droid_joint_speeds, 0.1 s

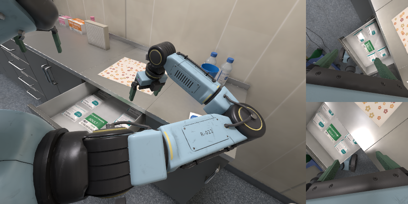R joints 36 84 -21 125 96 -91 21, 349 -368 264, 19 17 -97, 31 -95 -10, 110. L joints 116 3 -101 56 -63 98 -128, 515 16 385, 0 0 -100, 0 -100 0, 110. Torso joints 222. Camera -108 -254 656, 70 -24 -67, -22 -97 12

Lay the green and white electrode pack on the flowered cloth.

[0.61, -0.95, -0.67, 0.00, -0.58, -0.62, 0.26, 0.00, 0.02, -0.05, 0.01, -0.09, 0.01, 0.05, -0.03, 0.00, -0.020]
